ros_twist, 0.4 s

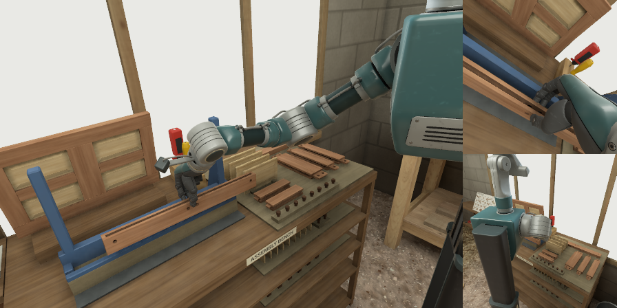R 551 126 149, 1 2 -100, 90 -43 0, 19, tips 15 29 124, 24 63 126, 6 63 125, -10 43 56, -22 41 51. Base. Camera 132 591 567, 46 -78 -43, -88 -47 -8

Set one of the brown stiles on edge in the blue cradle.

twist: {linear: {x: 0.146, y: 0.119, z: 0.009}, angular: {x: 0.00, y: 0.00, z: 0.00}}
gripper: {position: 0.004}
thumb: {thumb_x: 0.000, thumb_y: 0.000, thumb_z: 0.000}
index: {index_x: 0.000, index_y: 0.000, index_z: 0.000}
middle: {middle_x: 0.000, middle_y: 0.000, middle_z: 0.000}
ring: {ring_x: 0.000, ring_y: 0.000, ring_z: 0.000}
little: {little_x: 0.000, little_y: 0.000, little_z: 0.000}
cmd_vel: {linear: {x: 0.000, y: 0.000}, angular: {z: 0.000}}
